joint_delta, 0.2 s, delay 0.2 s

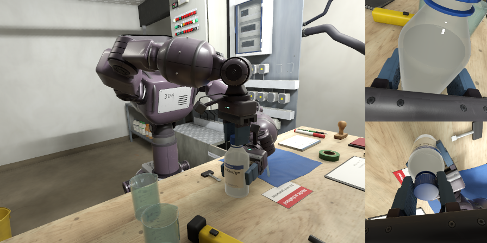R joints 126 49 -112 64 -58 77 -48, 798 -181 164, -1 -1 -100, -99 15 0, 33. L joints 86 18 -57 54 136 -29 104, 799 -182 61, 23 -96 -18, -97 -23 0, 64. Torso joints 166. Camera 1182 -594 361, -81 52 -25, 56 83 -7

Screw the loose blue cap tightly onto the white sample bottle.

R532487429505547464996490 L499499501500499501497492
